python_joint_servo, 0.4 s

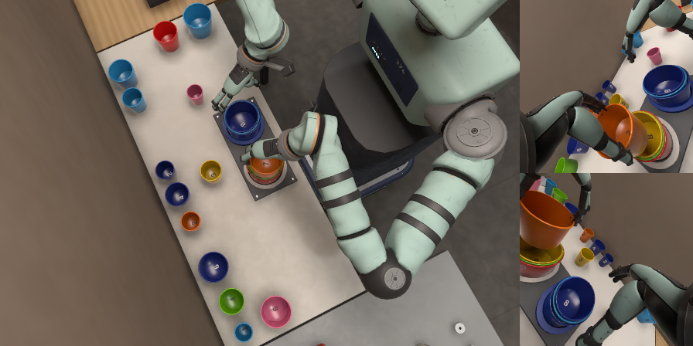R joints 114 68 -99 138 -145 78 -107, 431 -119 153, -1 0 -100, 98 19 -1, 81, tips 13 -18 100, 18 96 100, 4 96 101. L joints 82 50 -57 130 90 -109 106, 440 47 169, 0 1 -100, -93 37 0, 73, tips 13 6 105, 18 -80 106, 3 -79 105. Torso joints 199. Base. Camera 546 258 1050, -9 -20 -98, -90 44 -1
right.servo_j([1.987, 1.188, -1.731, 2.416, -2.528, 1.355, -1.861])
right.gripper.move(0.081)
right.move_thumb(0.013, -0.018, 0.100)
right.move_index(0.018, 0.096, 0.100)
right.move_middle(0.004, 0.096, 0.101)
left.servo_j([1.430, 0.866, -0.993, 2.266, 1.578, -1.900, 1.848])
left.gripper.move(0.073)
left.move_thumb(0.013, 0.006, 0.105)
left.move_index(0.018, -0.080, 0.106)
left.move_middle(0.003, -0.079, 0.105)
torso.move(0.199)
base.move(0.000, 0.000, 0.000)

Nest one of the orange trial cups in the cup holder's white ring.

right.servo_j([1.945, 1.496, -1.794, 2.447, -2.529, 1.337, -1.930])
right.move_thumb(0.014, -0.018, 0.099)
right.move_middle(0.004, 0.097, 0.101)
left.servo_j([1.423, 0.832, -0.990, 2.261, 1.569, -1.909, 1.848])
left.gripper.move(0.058)
left.move_thumb(0.013, -0.004, 0.106)
left.move_index(0.018, -0.074, 0.106)
left.move_middle(0.003, -0.076, 0.105)
